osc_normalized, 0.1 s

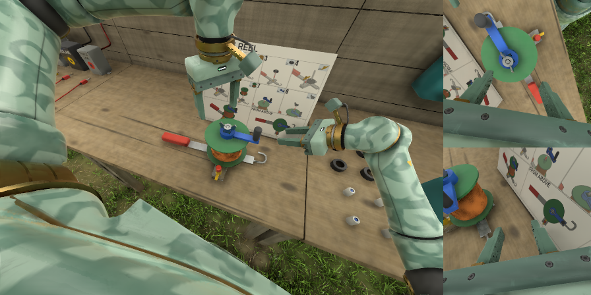R 540 -1 88, 16 80 -58, 98 -20 0, 48. L 424 185 214, 0 -1 -100, -84 54 -1, 80. Base. Camera 161 34 454, 53 28 -80, 47 -88 0

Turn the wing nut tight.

[0.000, 0.000, 0.000, 0.000, 0.000, 0.000, 0.13, -0.056, 0.089, 0.046, 0.000, 0.000, 0.000, -0.45, 0.000, 0.000, 0.000]
